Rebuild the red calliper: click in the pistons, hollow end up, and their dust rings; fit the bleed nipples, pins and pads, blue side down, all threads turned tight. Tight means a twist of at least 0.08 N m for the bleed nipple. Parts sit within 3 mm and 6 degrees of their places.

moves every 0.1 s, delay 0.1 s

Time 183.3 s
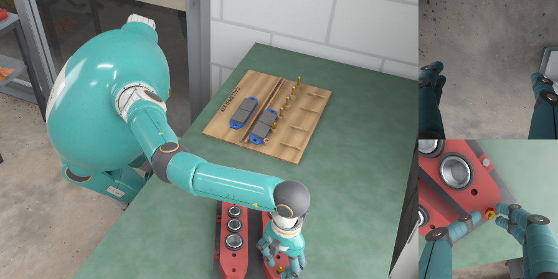C543 R534717383501600500584499447021t500480645i512519647m488518647e475676425 L434893644501600500509500400126t500575645i512426647m488426647e411765660

R500501499500441500500
R499500498500441500500
R500500499500440500500
R501500500500440500500
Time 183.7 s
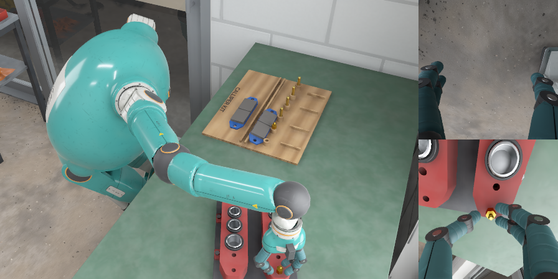C543 R534717382500600500595500530021t500480645i512519647m488518647e475677425 L434893644501600500509500400126t500575645i512426647m488426647e411765660

R501500499500441500500e502498502
R501500499500441500500
R502500500500440500500
R501501499499440501500
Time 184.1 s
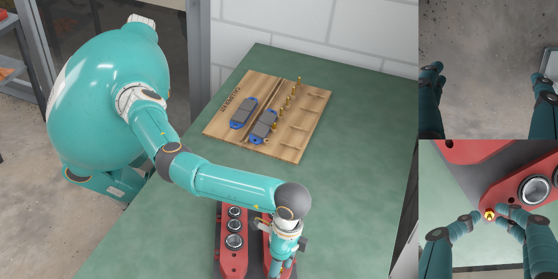C543 R535717382501600501537499593021t500480645i512519647m488518647e476677425 L434893644501600500509500400126t500575645i512426647m488426647e411765660

R501501499500445500500
R500500499500465500500
R500500500
hold
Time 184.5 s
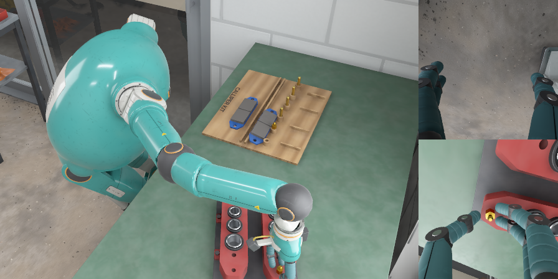C543 R535717382500600500475500597021t500480645i512519647m488518647e478677425 L434893644501600500509500400126t500575645i512426647m488426647e411765660

R500500500500500500500
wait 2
R502500501500503500500t500504500i500496500m500496500
R502500501500506500500t500505500i500495500m500495500
R501500500500506500500t500505500i500495500m500495500
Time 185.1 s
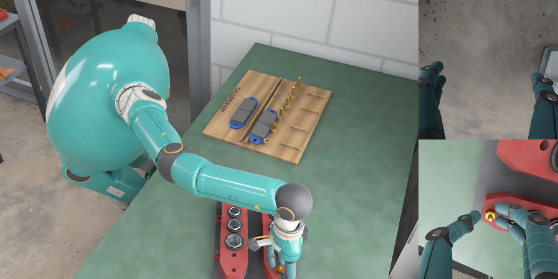C543 R535717382500600500476500597020t500481645i512518647m488518647e478677425 L434893644501600500509500400126t500575645i512426647m488426647e411765660

R500500499499504500500t500505500i500495500m500495500
Rt500505500i500495500m500495500
R500500500500502500500t500505500i500499500m500495500
Rt500505500m500495500
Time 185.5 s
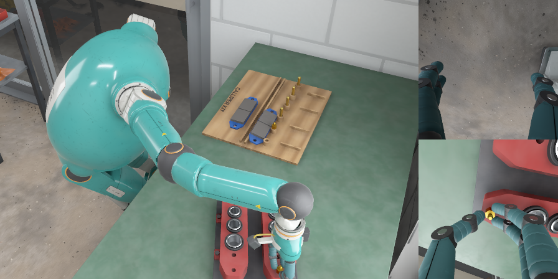C543 R535717382500600500482500598008t500487645i512513647m488511647e478677425 L434893644501600500509500400126t500575645i512426647m488426647e411765660

R500501500500505500500t500499500m500495500
R500501500500525500500t500503498i500495498m500498498
R499500500500547500500t500508496i500491497m500495497
R499500500500557500500t500512494i500490496m500493496
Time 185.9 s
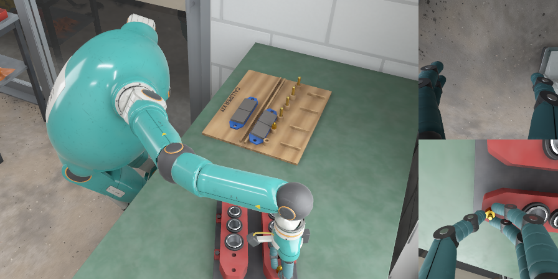C543 R535717382500600500499500600005t500488646i512513647m488508647e478678425 L434893644501600500509500400126t500575645i512426647m488426647e411765660

R498500501500559500500t500510496i500492497m500494498
R499500501500559500500t500511496i500491497m500494498
R499500502500559499500t500512495m500494497
R499500502500559499500t500513494i500491496m500493496
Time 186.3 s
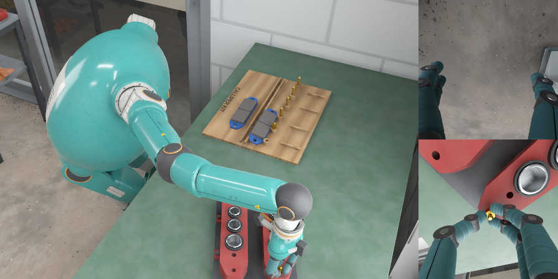C543 R535717382500600500574501567002t500490645i512511646m488507646e477677425 L434893644501600500509500400126t500575645i512426647m488426647e411765660

R500500502500559500500m500493497
R501500503501559500500
R501499503500559499500
R501499502500559499500
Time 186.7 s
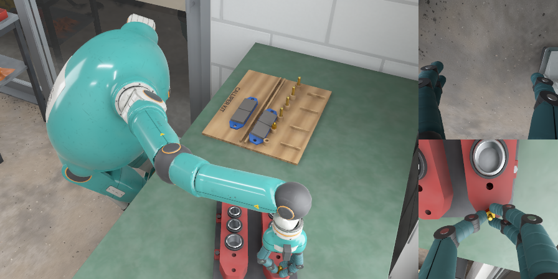C543 R534717382500600500599500486001t500490645i512510646m488507646e476677425 L434893644501600500509500400126t500575645i512426647m488426647e411765660

R502500502500559499500
R503500502500559500500
R503500502500559500500
R503500501500559499500
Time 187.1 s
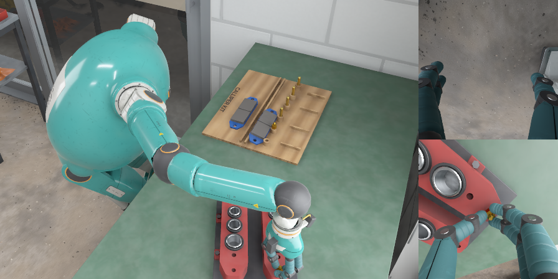C543 R534717383500600500553500415002t500490645i512510646m488508646e476677425 L434893644501600500509500400126t500575645i512426647m488426647e411765660

R503499501500559499500
R503499500500559500500e504498502
R503500500500559500500
R503500499500559499500
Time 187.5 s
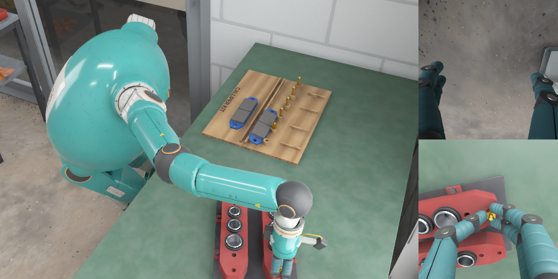C543 R535717383499600500469500405001t500490645i512510646m488508646e477677425 L434893644501600500509500400126t500575645i512426647m488426647e411765660

R502500499499559499500t500511495i500491497m500491496
R502500498499560500500
R502499498500560500500
R501500498500559499500
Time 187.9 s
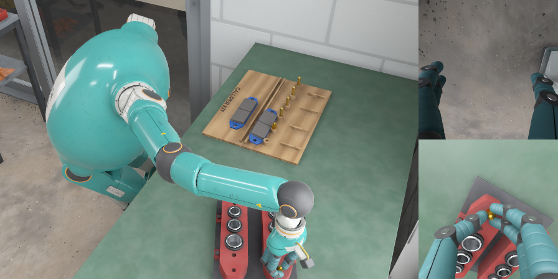C543 R536717383500600500407500462001t500491645i512511646m488508646e477677425 L434893644501600500509500400126t500575645i512426647m488426647e411765659

R500500498500555499500
R500500499500535500500
hold
R500499500500502500500
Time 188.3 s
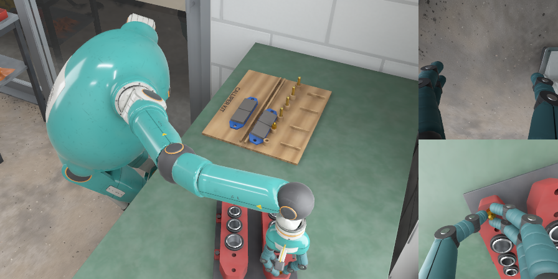C543 R536717382500600500406500534001t500491645i512511646m488508646e478678425 L434893644501600500509500400126t500575645i512426647m488426647e411765660

hold
Rt500509496i500493497m500493497
R500499500500498500500t500503499i500497499m500498499
R500499500500496500500t500499500i500501500m500501500
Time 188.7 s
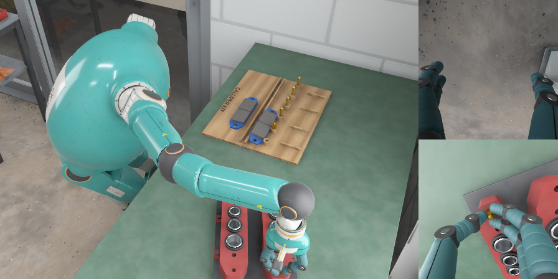C543 R536717382500600500406500535002t500491645i512511647m488508646e478678425 L434893644501600500509500400126t500575645i512426647m488426647e411765660

R500499500500496500500t500498500i500502500m500502500
R500499500500493500500t500497500i500503500m500503500
R500499501500474500500t500496500i500504500m500504500
R499500502500453500500t500493500i500507500m500509500
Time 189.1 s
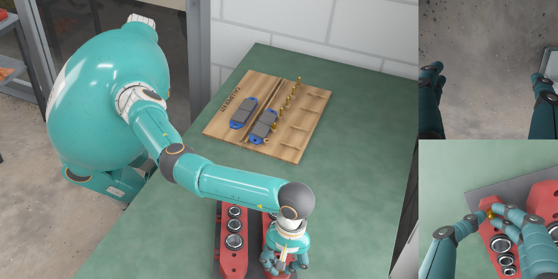C543 R536717382500600500403500524007t500488645i512514647m488511646e478678426 L434893644501600500509500400126t500575645i512426647m488426647e411765660

R499500501500443500500t500494500i500507500m500509500
R499500501500441500500i500503500m500507500
R499501501500441500500t500498500m500502500
R499500501500440500500i500499500
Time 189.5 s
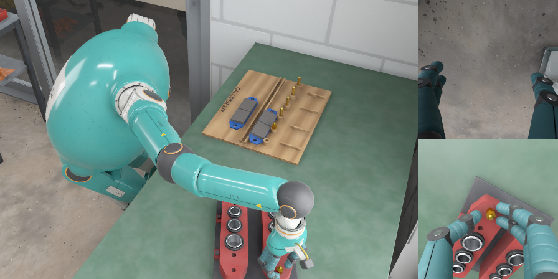C543 R536717383500600500417500445021t500481645i512520647m488520646e477678425 L434893644501600500509500400126t500575645i512426647m488426647e411765660

R499500501500440500500i500499500m500499500
R499500500500441500500
R499500500500441500500
R499500500500441500500
